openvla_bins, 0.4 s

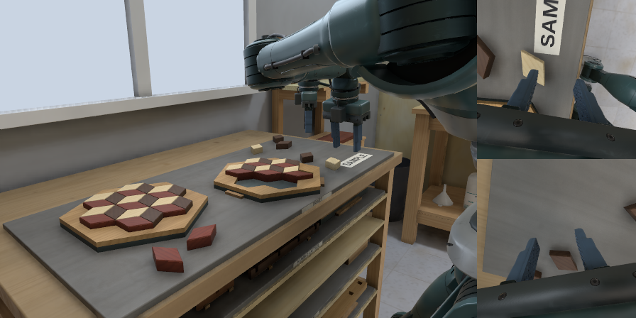R 232 -106 1167, 4 96 28, -13 28 -95, 51. L 289 -38 935, 15 91 39, 67 20 -72, 51. Base. Camera 314, -2 -96 -28

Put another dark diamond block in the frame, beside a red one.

128 128 128 128 128 128 118 128 128 128 128 128 128 118 129 113 138
